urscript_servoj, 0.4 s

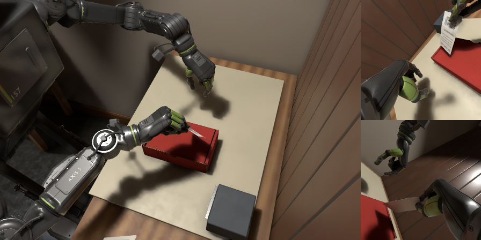R joints 53 27 -76 108 -24 -34 56, 532 77 201, 76 35 -56, 24 64 73, 0, tips 16 39 123, 18 49 125, 6 45 63, -10 43 56, -22 42 51. L joints 36 49 -27 110 51 -79 17, 510 264 149, 1 0 -100, -95 30 -1, 21, tips 15 -21 124, 16 -72 125, 7 -44 75, -10 -40 66, -21 -39 60. Torso joints 436. Base. Camera 710 -359 895, -23 53 -81, 93 36 -3
servoj([0.9232, 0.4748, -1.3242, 1.8856, -0.4172, -0.5954, 0.9843]) # right
rq_move(255) # right
set_thumb([0.016, 0.039, 0.123]) # right
set_index([0.018, 0.049, 0.125]) # right
set_middle([0.006, 0.045, 0.063]) # right
set_ring([-0.010, 0.043, 0.056]) # right
set_little([-0.022, 0.042, 0.051]) # right
servoj([0.6307, 0.8508, -0.4629, 1.9138, 0.8975, -1.3798, 0.2948]) # left
rq_move(198) # left
set_thumb([0.015, -0.021, 0.124]) # left
set_index([0.016, -0.072, 0.125]) # left
set_middle([0.007, -0.044, 0.075]) # left
set_ring([-0.010, -0.040, 0.066]) # left
set_little([-0.021, -0.039, 0.060]) # left
set_torso([0.436])
set_base([0.000, 0.000, 0.0000])

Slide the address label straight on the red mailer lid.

servoj([0.9802, 0.4926, -1.3654, 1.8114, -0.3866, -0.2438, 1.0265]) # right
rq_move(254) # right
set_thumb([0.017, 0.043, 0.122]) # right
set_index([0.018, 0.044, 0.123]) # right
set_middle([0.006, 0.044, 0.063]) # right
set_little([-0.021, 0.042, 0.051]) # right
servoj([0.6298, 0.8509, -0.4630, 1.9136, 0.8970, -1.3790, 0.2947]) # left
set_index([0.015, -0.072, 0.125]) # left
set_middle([0.007, -0.043, 0.075]) # left
set_ring([-0.010, -0.040, 0.067]) # left
set_base([0.000, 0.000, 0.0002])
